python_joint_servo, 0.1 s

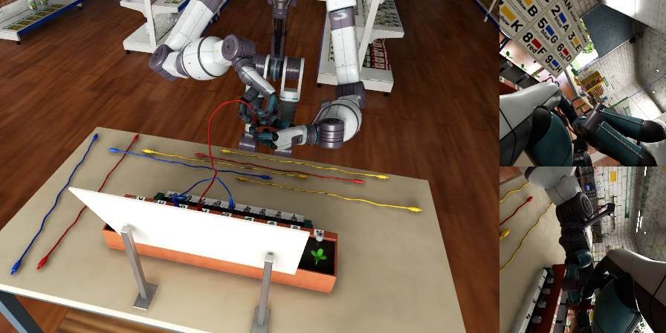R joints 50 27 -47 116 24 -61 -28, 707 33 243, 75 -10 -65, 23 97 12, 12, tips 24 35 133, 26 81 135, 9 54 93. L joints 32 18 -13 90 101 -57 20, 696 25 228, -27 -96 0, -96 27 1, 0, tips 24 -45 133, 28 -70 135, 9 -55 78. Torso joints 552. Base. Camera 1590 176 861, -74 -13 -66, -20 98 4
right.servo_j([0.880, 0.469, -0.819, 2.031, 0.416, -1.064, -0.489])
right.gripper.move(0.012)
right.move_thumb(0.024, 0.035, 0.133)
right.move_index(0.026, 0.081, 0.135)
right.move_middle(0.009, 0.054, 0.093)
left.servo_j([0.565, 0.321, -0.236, 1.564, 1.770, -0.995, 0.356])
left.gripper.move(0.000)
left.move_thumb(0.024, -0.045, 0.133)
left.move_index(0.028, -0.070, 0.135)
left.move_middle(0.009, -0.055, 0.078)
torso.move(0.552)
base.move(0.000, 0.000, 0.000)

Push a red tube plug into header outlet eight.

right.servo_j([0.879, 0.469, -0.819, 2.030, 0.416, -1.062, -0.490])
right.gripper.move(0.013)
right.move_thumb(0.025, 0.034, 0.133)
left.move_thumb(0.026, -0.055, 0.129)
left.move_index(0.030, -0.058, 0.127)
left.move_middle(0.009, -0.055, 0.079)
